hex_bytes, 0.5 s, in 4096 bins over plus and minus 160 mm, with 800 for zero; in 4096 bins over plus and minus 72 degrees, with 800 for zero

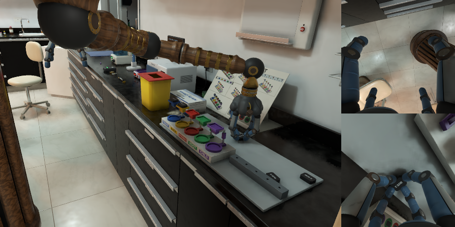R 317 476 921, 0 100 0, -55 0 84, 24, tips 0 -20 178, 28 0 178, 0 23 179, -27 1 178. L -486 242 1184, 0 100 0, 90 0 -45, 195, tips 0 110 179, 110 0 179, 0 -110 179, -110 0 179. Base. Camera 506, 1 39 92, 100 -4 0

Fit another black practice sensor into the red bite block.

9D88F058B7EC7FBA0FF438008008008008008008008008007F87F8810802805800800800800000800800800800800800800800800800800800800800800
